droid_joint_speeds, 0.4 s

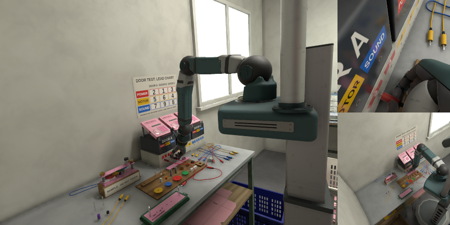R joints 18 73 100 -16 99, 569 -131 34, 56 44 -70, -12 -79 -60, 0, tips 16 37 105, 18 57 108, 6 45 62. Torso joints 824. Camera -75 733 527, 58 -79 -18, -81 -57 -10

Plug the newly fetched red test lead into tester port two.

[0.00, 0.00, -0.07, 0.10, 0.00, 1.00, 0.000, 0.000, 0.000, 0.000, 0.000, 0.000, 0.000, 0.000, 0.000, 0.000]
